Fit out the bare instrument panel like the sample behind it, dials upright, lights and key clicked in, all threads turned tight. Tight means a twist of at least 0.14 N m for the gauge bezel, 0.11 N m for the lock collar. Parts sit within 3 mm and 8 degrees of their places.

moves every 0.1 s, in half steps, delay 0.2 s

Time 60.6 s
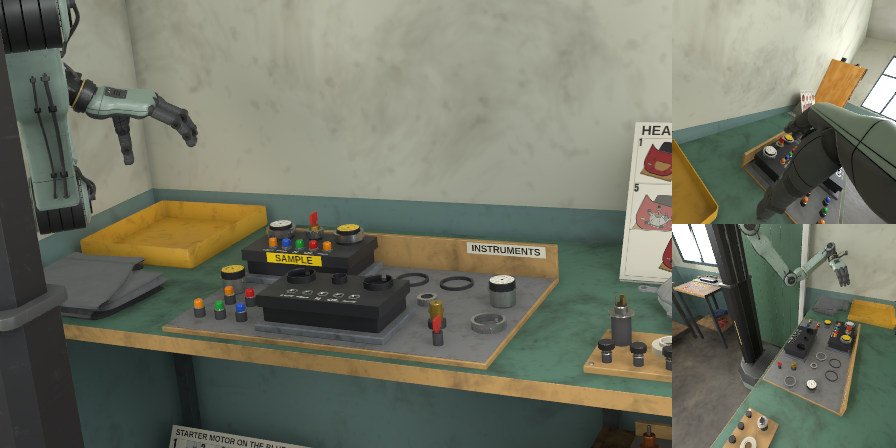C516 R403610785531590529595470492115t519487648i527625649m505626650r484626645e375610694

hold
R500494500
R500480500e500482500
R500464500e500464500
R500454500e500456500
R499454498e498456501
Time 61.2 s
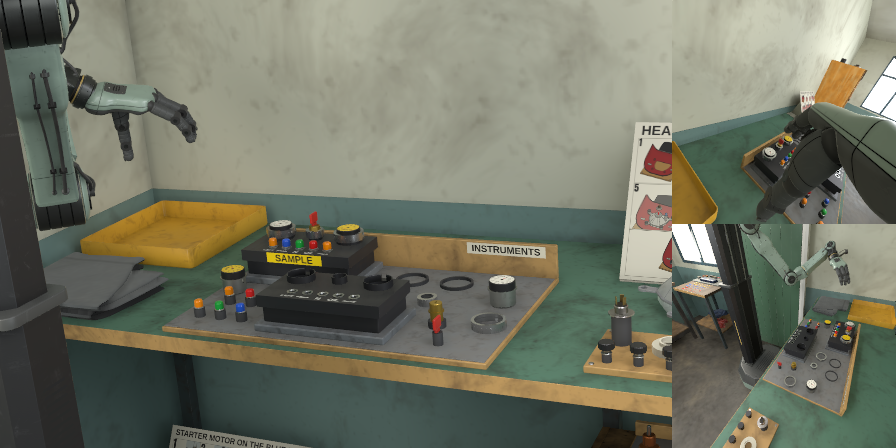C516 R403606785531590529595470492115t519487648i527625649m505626650r484626645e375606694

R500458500e500458500
R500468500e502462496
Re502478496
hold
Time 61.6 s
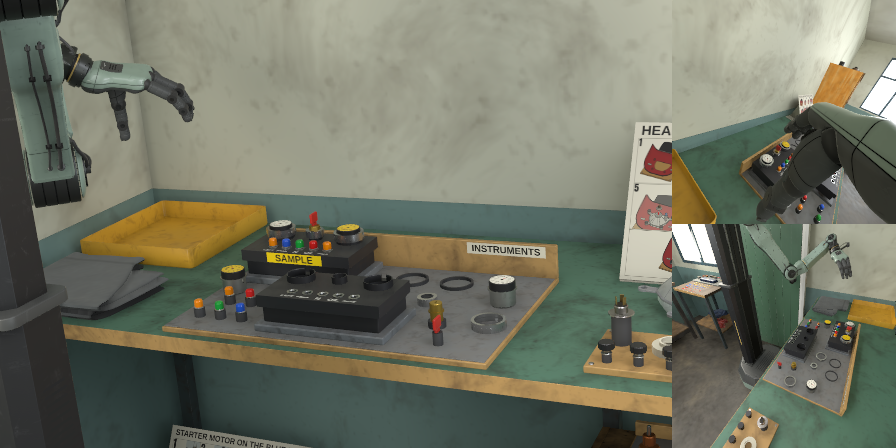C516 R403596785531590529595470492115t519487648i527625649m505626650r484626645e375597694

hold
hold
hold
hold
B500500498
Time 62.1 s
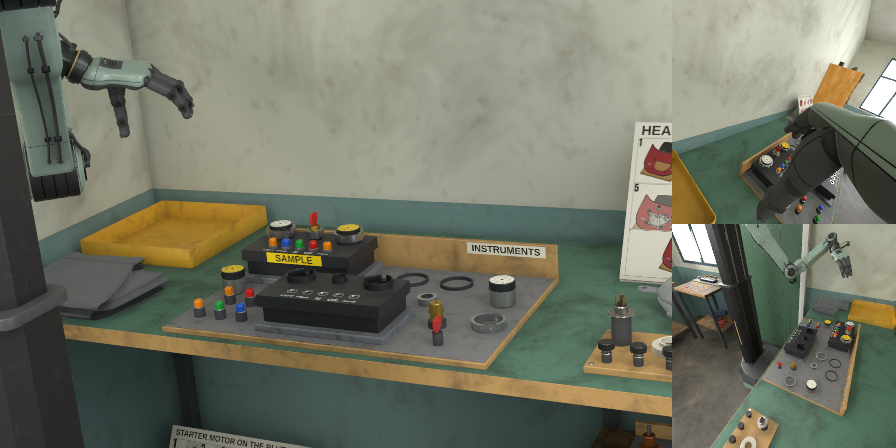C516 R403597785531590529595470492115t519487648i527625649m505626650r484626645e375596694

B500500494
B500500489
B500500484
B500500479
R503498500 B500500474
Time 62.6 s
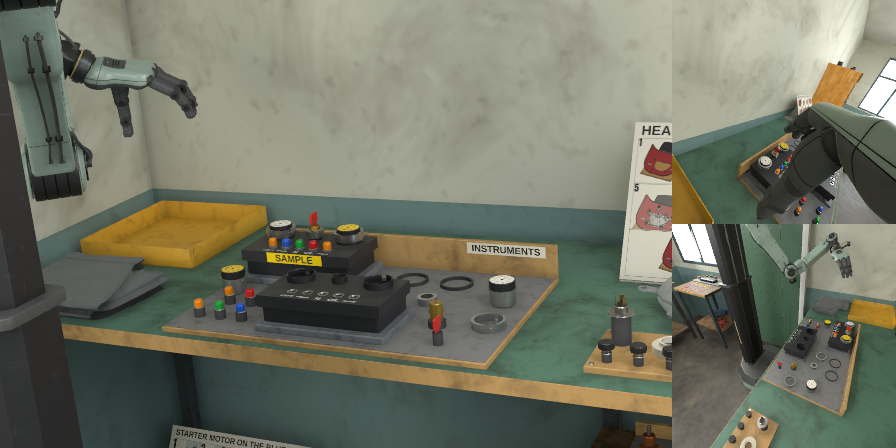C516 R408596784532590528595470489115t519487648i527625649m505626650r484626645e377596694

B500500470
R501500499 B500500467
R501500499 B500500463
B500500458
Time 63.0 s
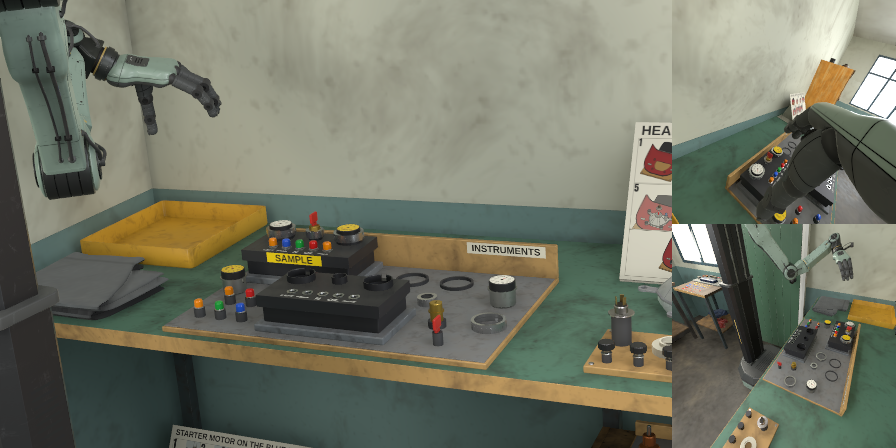C516 R421596782534590526594470482115t519487648i527625649m505626650r484626645e384596694

B500500455
B500500452
R501500498 B500500448
B500500444
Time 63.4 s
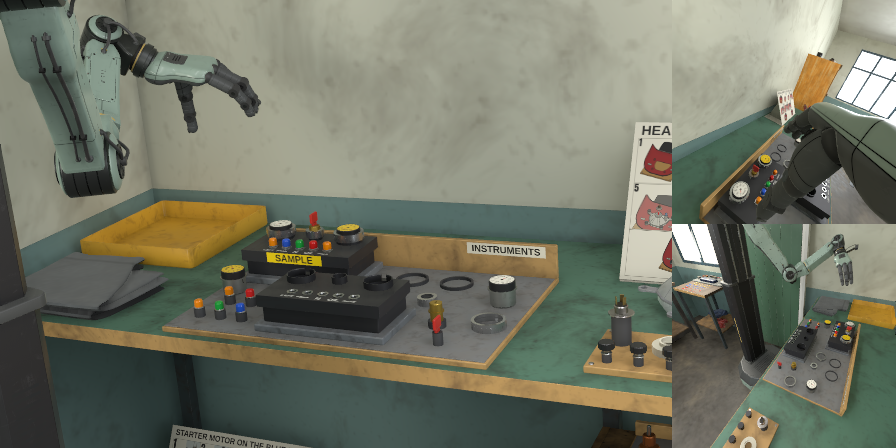C516 R442596775537590521590470470115t519487648i527625649m505626650r484626645e395596693

B500500442
B500500440
B500500437
B500500435
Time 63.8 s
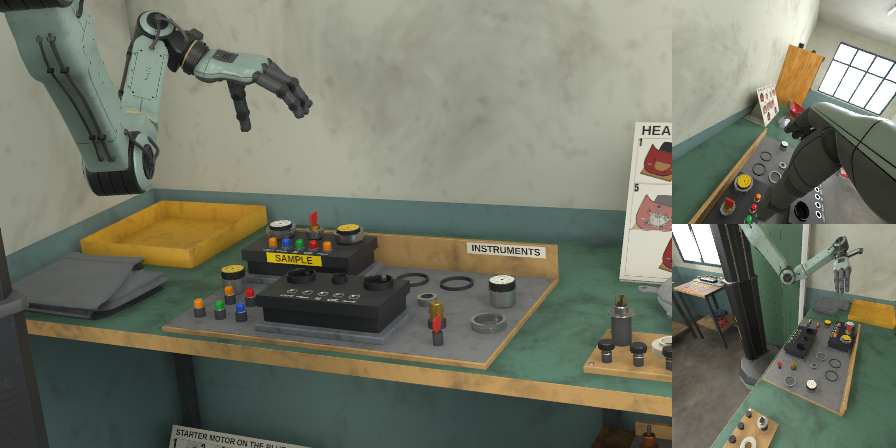C516 R472596760540590513583470452115t519487648i527625649m505626650r484626645e408596689

B500500434
B500500432
B500500431
R502500498 B500500430
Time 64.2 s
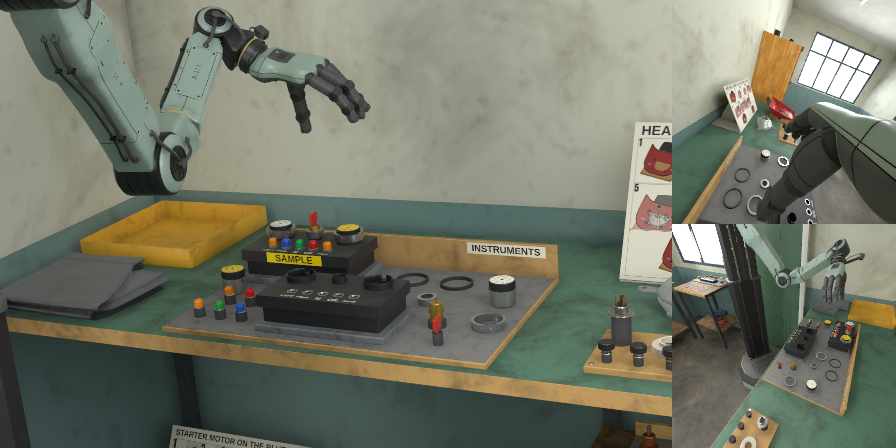C516 R496596742542591506573470438115t519487648i527625649m505626650r484626645e422596682

B500500430
B500500430
B500500430
B500500431
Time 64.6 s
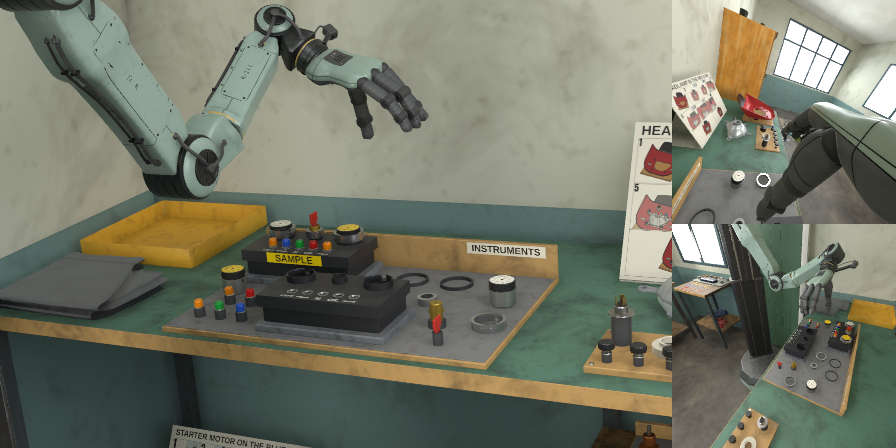C516 R520596714542591497558470424115t519487648i527625649m505626650r484626645e435596672

B500500432
B500500433
B500500434
B500500436
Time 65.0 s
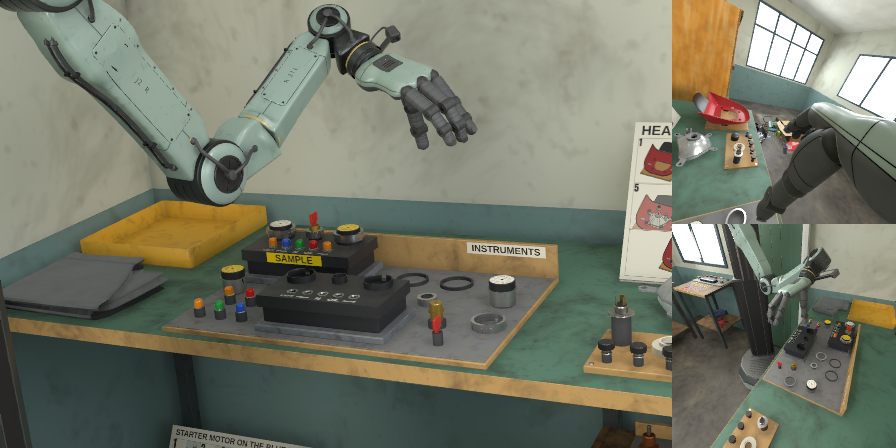C516 R537596683541591488541470414115t519487648i527625649m505626650r484626645e445596659

B500500438
B500500441
R499498503 B500500443
B500500446
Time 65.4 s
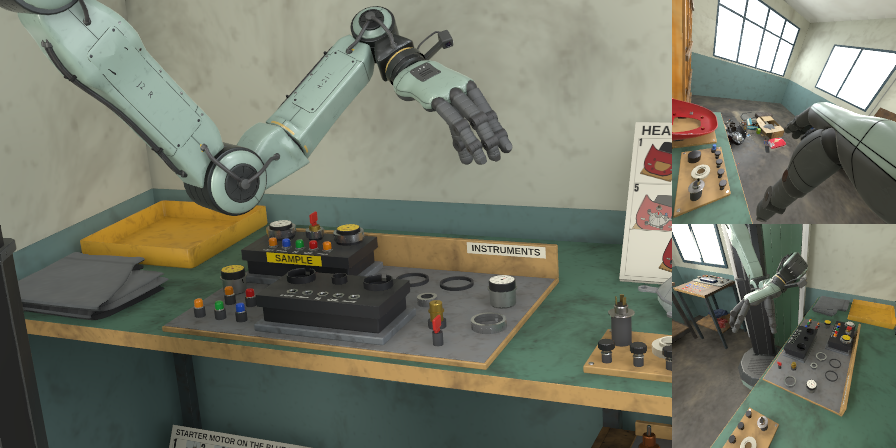C516 R547596651538591480523470407115t519487648i527625649m505626650r484626645e452596646

B500500449
B500500454
B500500457
B500500460
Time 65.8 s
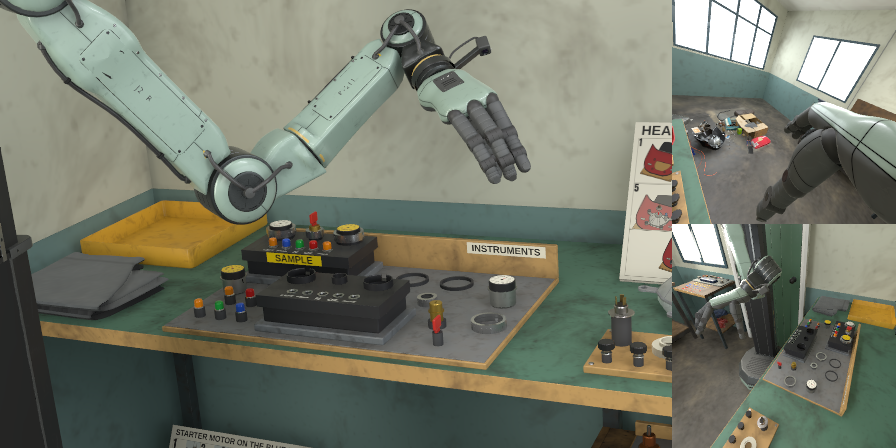C516 R550596621533591474506470405115t519487648i527625649m505626650r484626645e455596635

B500500464
B500500469
B500500473
R500500503 B500500477
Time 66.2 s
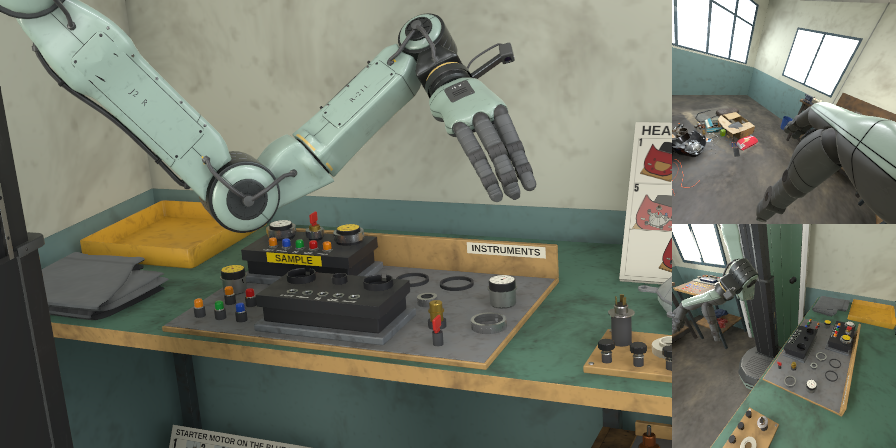C516 R549596604531591471496470405115t519487648i527625649m505626650r484626645e457596627

B500500482
R500500503 B500500486
B500500491
hold
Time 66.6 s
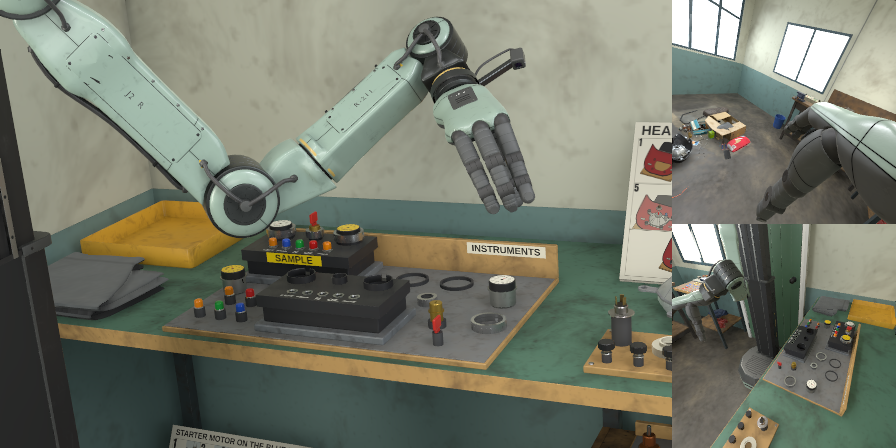C516 R548596593529590469490470405115t519487648i527625649m505626650r484626645e457596622

B504500499
B512500500
B523500500
B533500501
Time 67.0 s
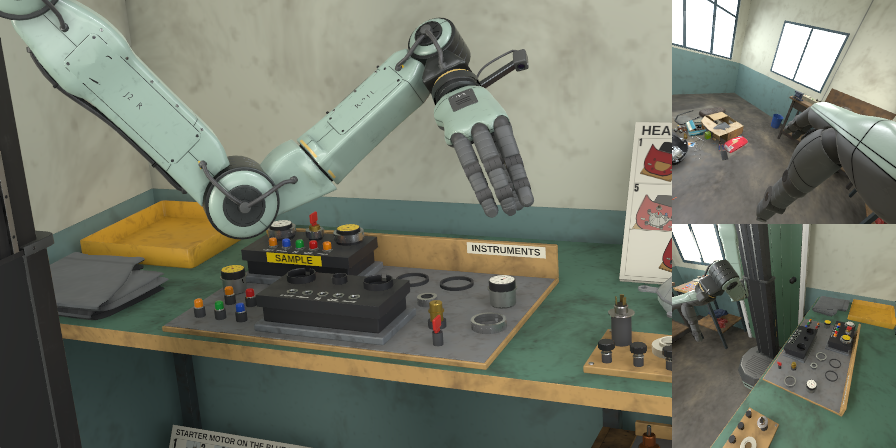C516 R548596591528590468489470405115t519487648i527625649m505626650r484626645e459596621

B542500500
B549500500
B553500500
B556500500
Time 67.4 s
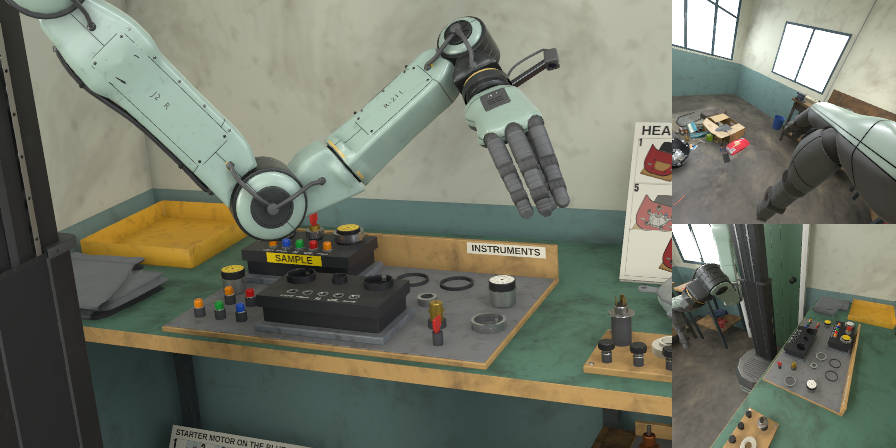C516 R565596582528590468489470405115t519487648i527625649m505626650r484626645e475596612

B557500500
B555500500
B551500500
B546500500
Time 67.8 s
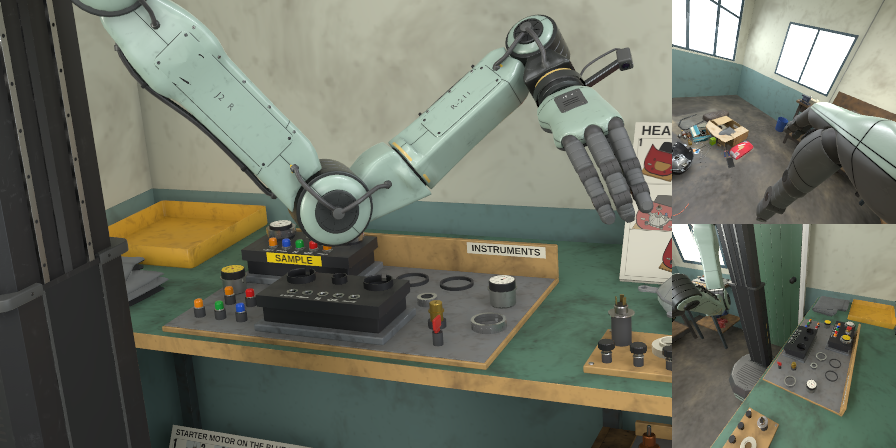C516 R584596571528590468489470405115t519487648i527625649m505626650r484626645e496596601

B538500500
B529500500
B519500500
hold
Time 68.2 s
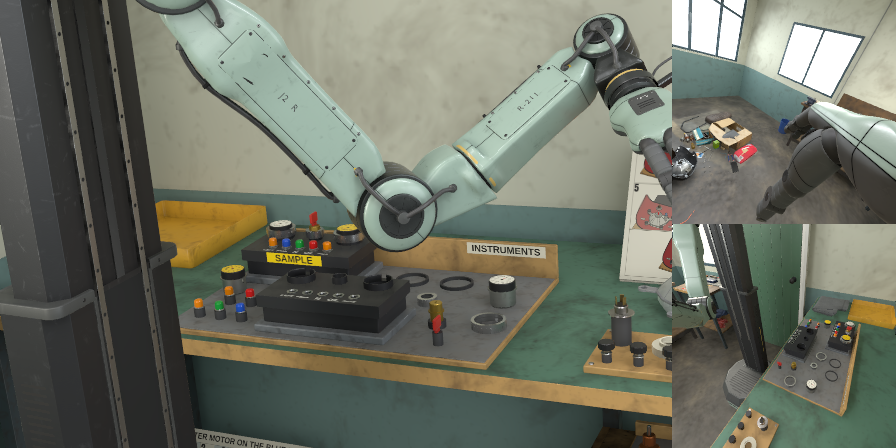C516 R602597562528591468489470405115t519487648i527625649m505626650r484626645e512596592

B501500503
B499500509
B500500516
B500500523
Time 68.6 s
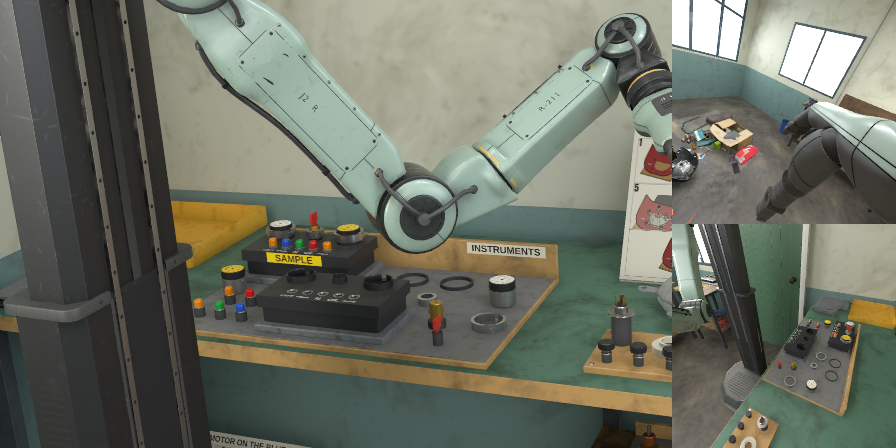C516 R604596562528591468489470405115t519487648i527625649m505626650r484626645e513596592

B500500529
R501500502 B500500535
R498498504 B500500541
B500500546
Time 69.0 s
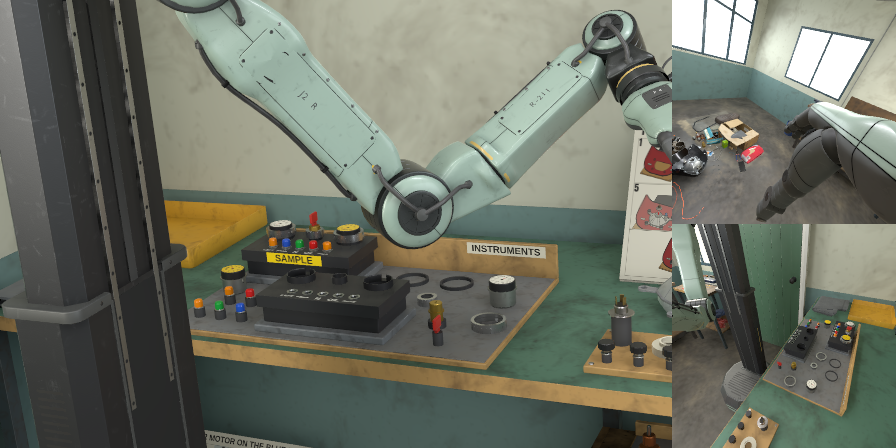C516 R606597574531591471497470405115t519487648i527625649m505626650r484626645e513596599

B500500551
B500500555
B500500558
R498500501 B500500562
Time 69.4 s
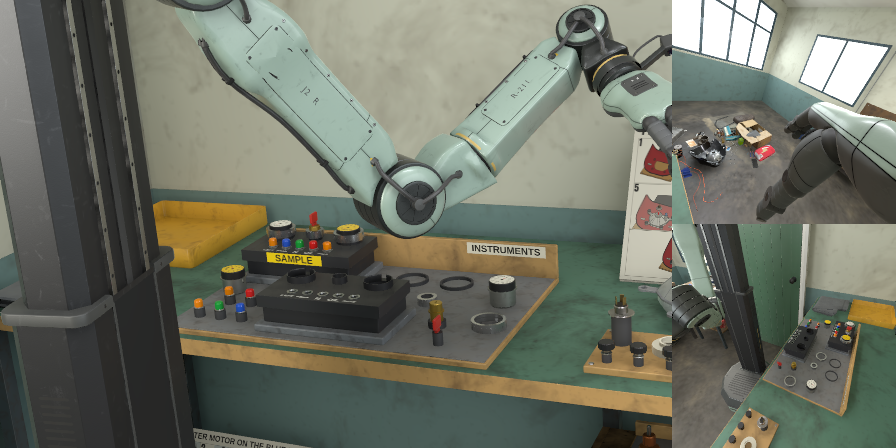C516 R605596603535590476513470405115t519487648i527625649m505626650r484626645e510596610

B500500564
B500500566
R500500500 B500500567
B500500568
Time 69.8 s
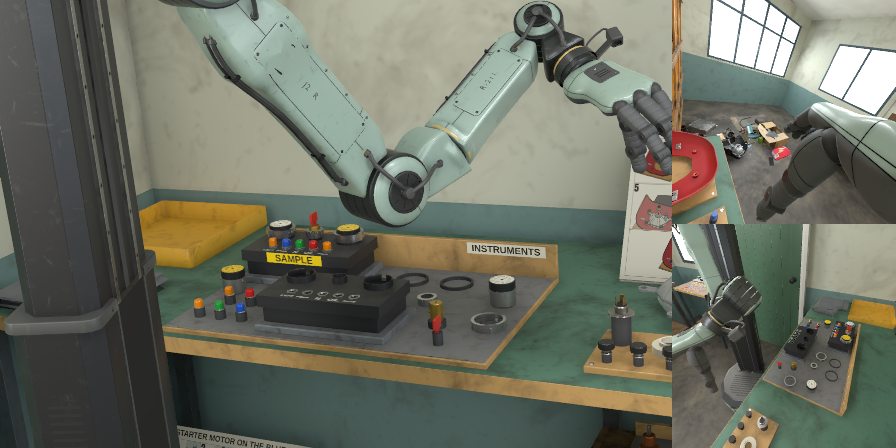C516 R600596632539590482529470409115t519487648i527625649m505626650r484626645e504596624

B500500567
B500500566
B500500565
B500500562
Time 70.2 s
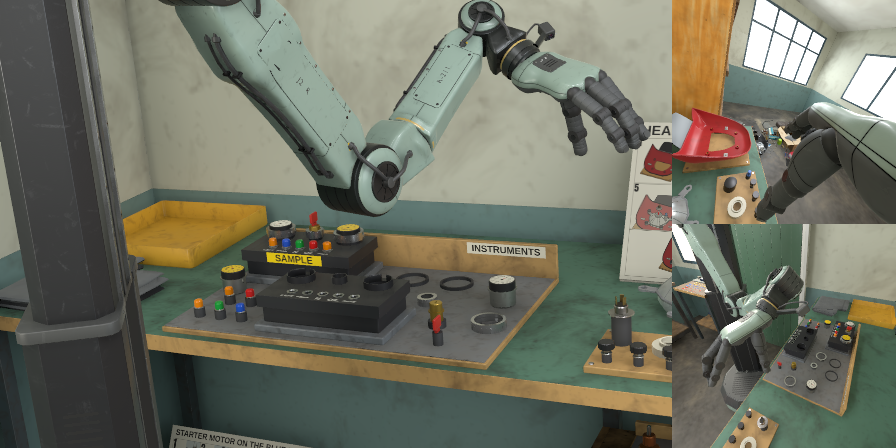C516 R585596668542590492549470418115t519487648i527625649m505626650r484626645e495596637

B500500559
B500500556
B500500552
B500500547
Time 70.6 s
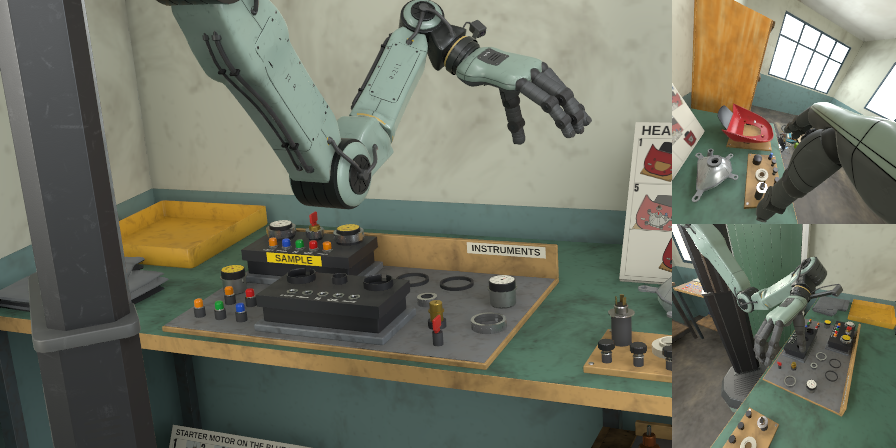C516 R568596694543590500563470429115t519487648i527625649m505626650r484626645e485596647

B500500542
R502500498 B500500536
B500500530
B500500524
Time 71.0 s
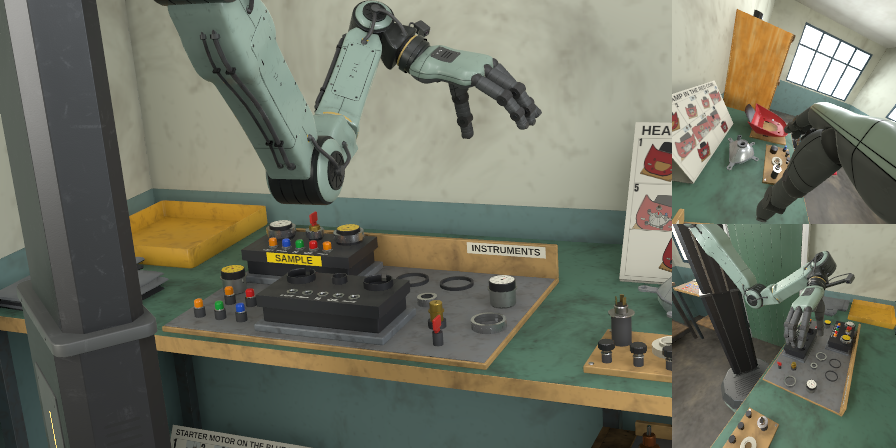C516 R554596709542590505571470437115t519487648i527625649m505626650r484626645e477596653

R501500498 B500500517
R503500497 B500500511
hold
hold
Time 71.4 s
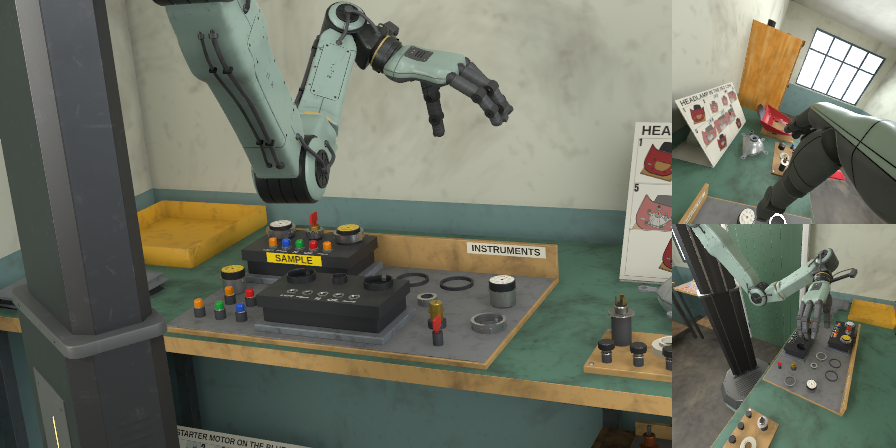C516 R546596716542590508575470442115t519487648i527625649m505626650r484626645e473596655

hold
B500500500 E508500
E531500
E564500
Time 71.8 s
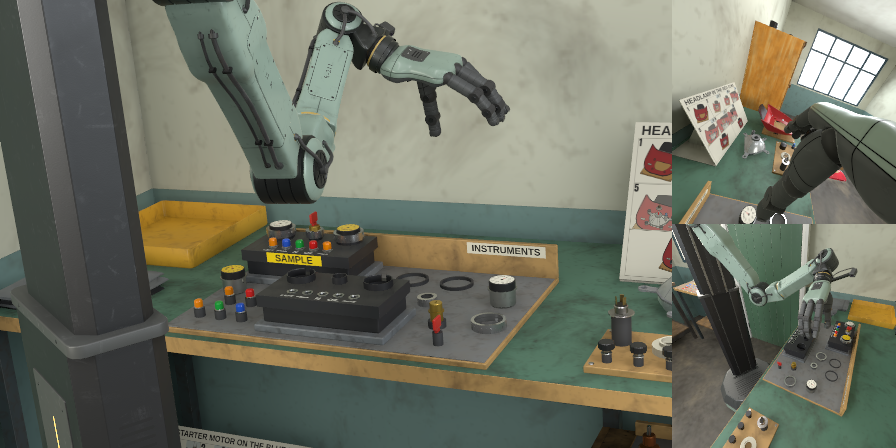C516 R546596717542590508576470442115t519487648i527625649m505626650r484626645e473596655

E596500
E619499
E628499
E621499
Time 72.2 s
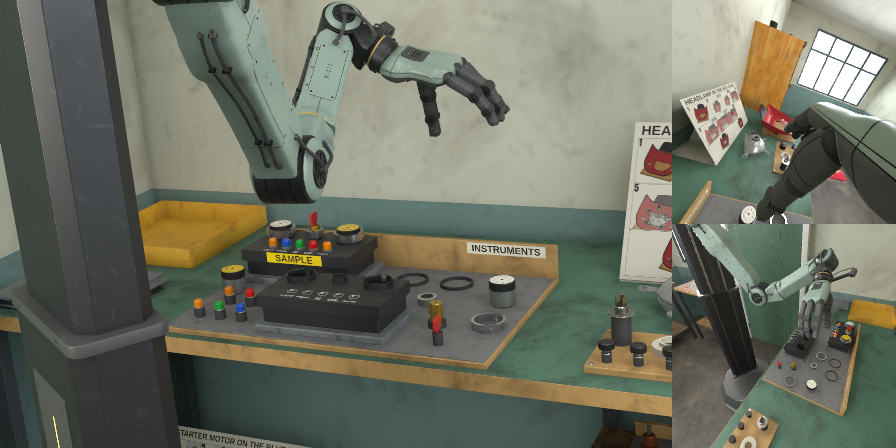C516 R546596717542590508576470442115t519487648i527625649m505626650r484626645e473596655

E598500
E563500
hold
hold
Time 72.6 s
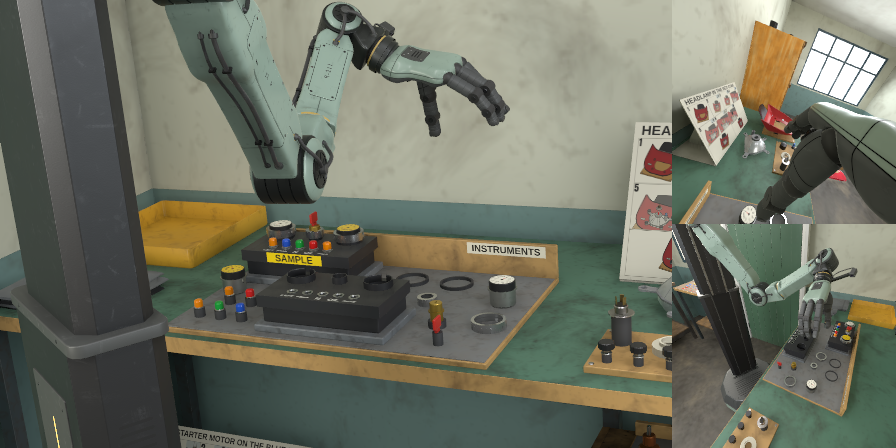C516 R546596717542590508576470442115t519487648i527625649m505626650r484626645e473596655

hold
hold
hold
hold
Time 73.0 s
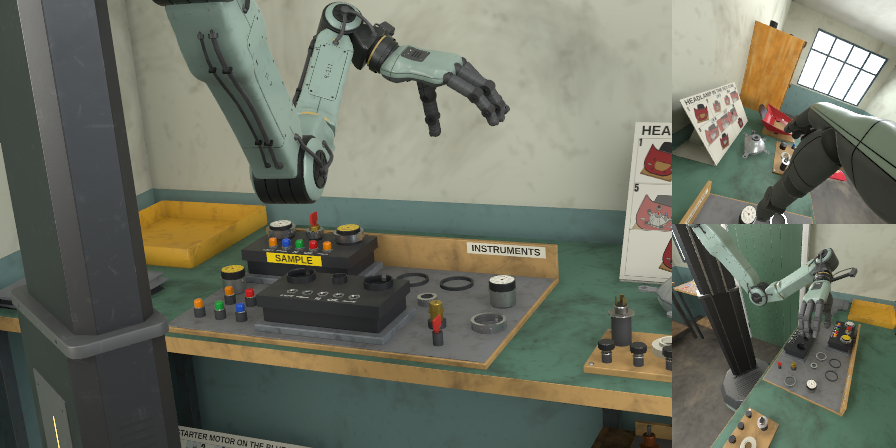C516 R546596717542590508576470442115t519487648i527625649m505626650r484626645e473596655

hold
Ri499500500m500496500
Ri497500500m500472496r500482501
Ri494500500m501440475r500449490
Ri494500499m502439453r502427457
Rm502462450r503445438
Rm502486470r502477448
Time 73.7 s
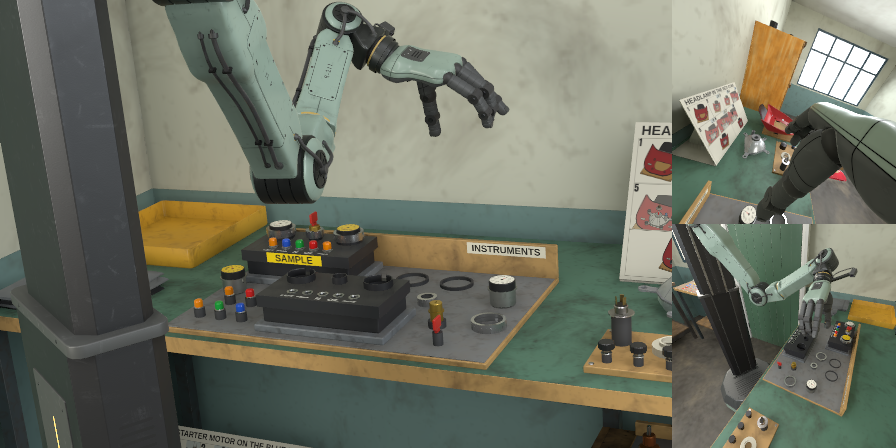C516 R546596717542590508576470442095t519487648i523624649m506578635r484587641e473596655

hold
Rm500498493
Rt500501500i499500500
R495502493497494499500t500504501i499497500
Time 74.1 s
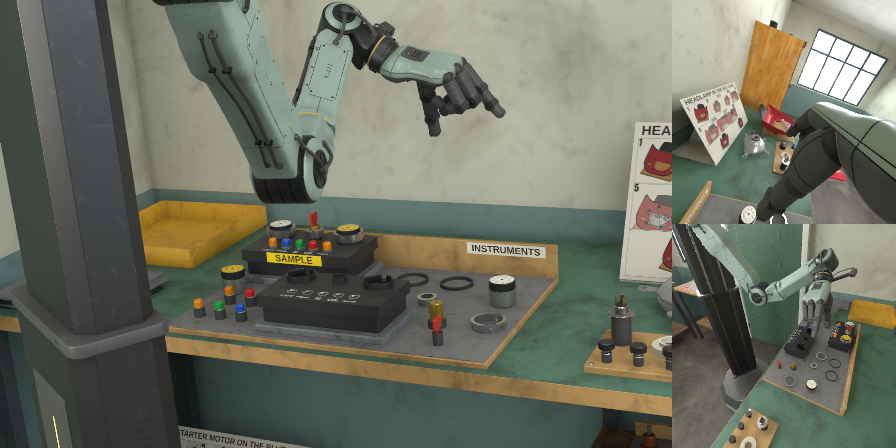C516 R546596717542590508576470442080t520487647i520620650m508553593r486548580e473596655

R487506486494484501500t500507501i500494500
R477512477489468500500t500509501i500491500
R471516469485454500500t500511500i500491499
R469516463481440502500t500511500i500490500
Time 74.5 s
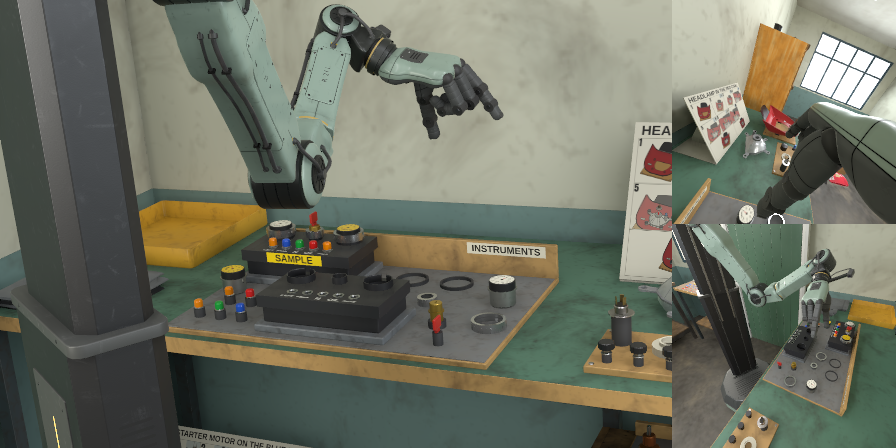C516 R544597715541591509581468450071t520493649i520614650m507552589r486548580e471601648

R467516464478430501500t500511500i500490500
R467518464478426499500t500510500i500490500
R470518467480424498500t500511500i500489500
R474516470481426497500t500511500i500489500
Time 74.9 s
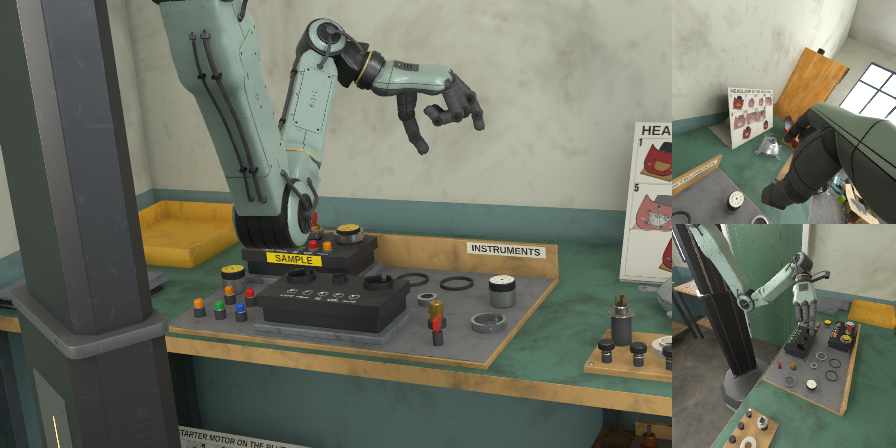C516 R535602707534593513593465506049t520508649i520600650m507552589r486548580e465611627

R475514472483430496500t500510500i500489500
R475514474486434497500t499510500i500489500
R476514475488438497500t500510500i500495500
R478514475489440496500t500510500i500495500
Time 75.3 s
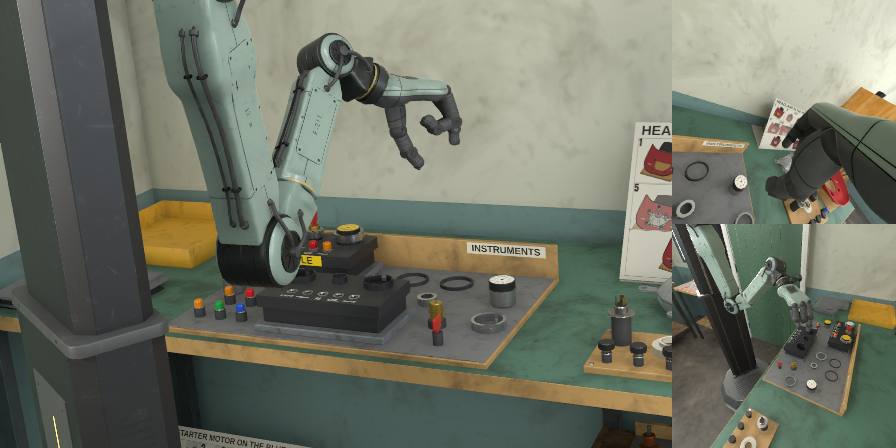C516 R530605701529594517578466553032t520519649i520588650m507552589r486548580e461614610

R478514475489442496500t501509498i501488497m500500499r500500499
R477514473491442495500t500499500i500498500m500500501
R475516474491440495500t500499500
R475518472491442495500t500507499i501494499m500501500
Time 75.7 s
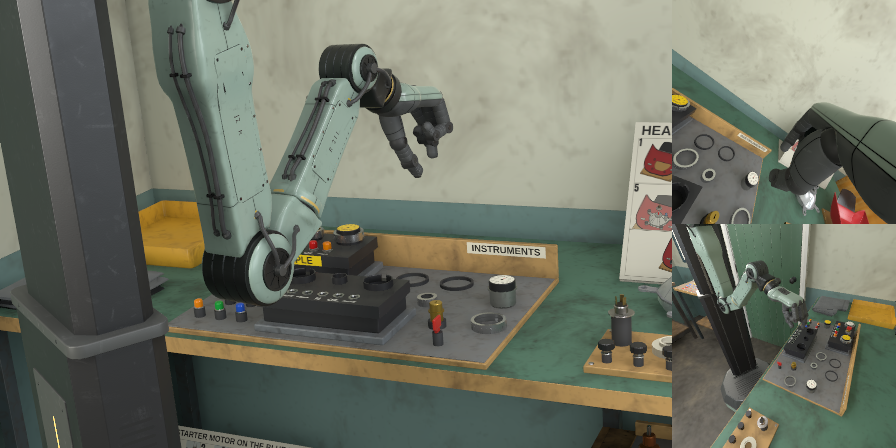C516 R523608695524595522539470587015t520531648i521577649m508552589r486548579e459615602

R475516474492450497500t502525493i504476492m500500497r500501497
R479514477495462498500t500500501i500502500m501500500r500500501
R484512483495472498500t499492502i498512503m500500501
R489510490496484500500i497516504
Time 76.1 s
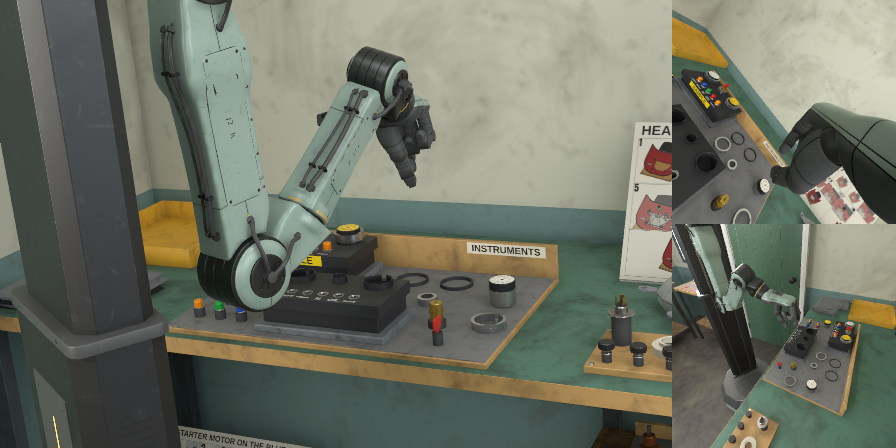C516 R518611689519595526503473596000t521544645i523566646m508552588r486549578e458615601

R495506493498492501500
hold
hold
R500500500
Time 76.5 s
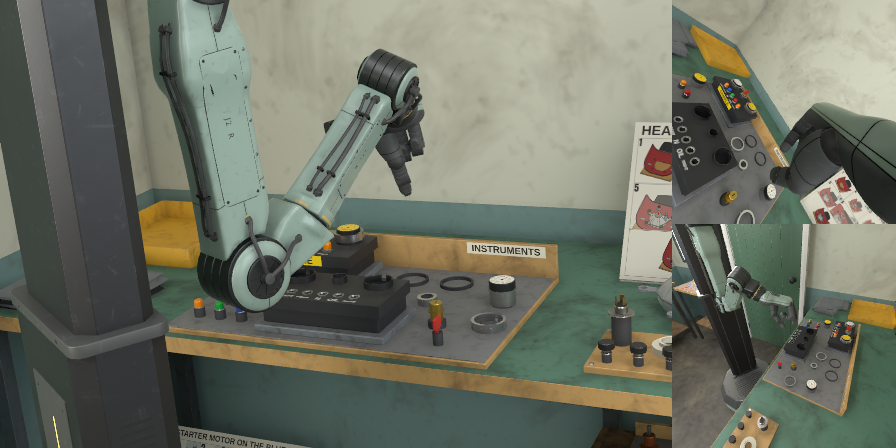C516 R516612688517595526495475597017t519531648i520581650m508553589r486548580e458615601

hold
hold
R503512501499496498500
R505526502498490496500
R510544502495478493500
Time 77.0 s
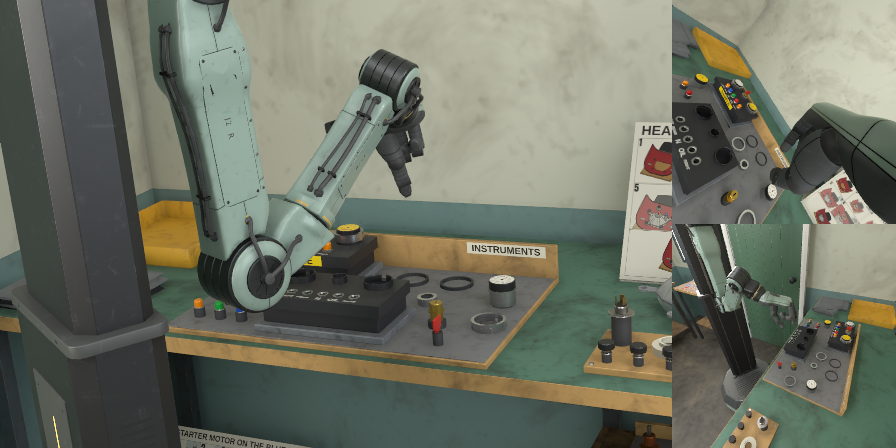C516 R516614688517595525492476597017t519531648i520582650m508553589r486548580e458615601

R514562503493466490500
R518574505492454486500
R518578505491444484500
R518580505488442483500
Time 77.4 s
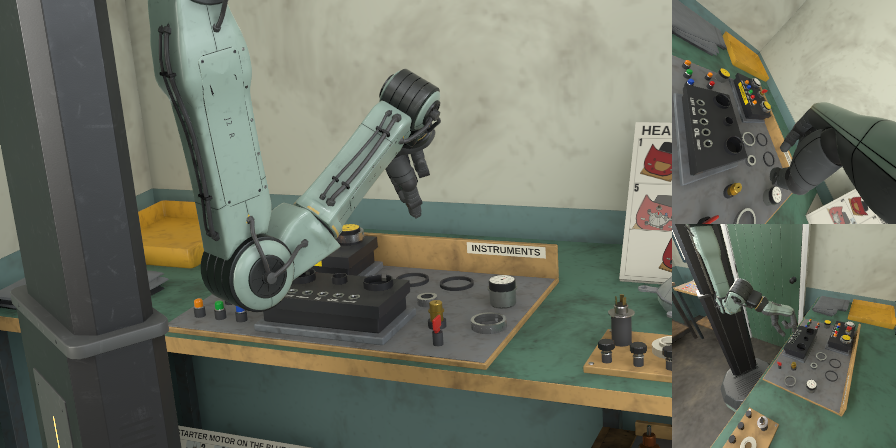C516 R519626688518595525468481593017t519531648i520582650m508553589r486548580e461615602

R518580505488442483500
R515572504489450485500
R513562505493460488500
R511548504494472492500
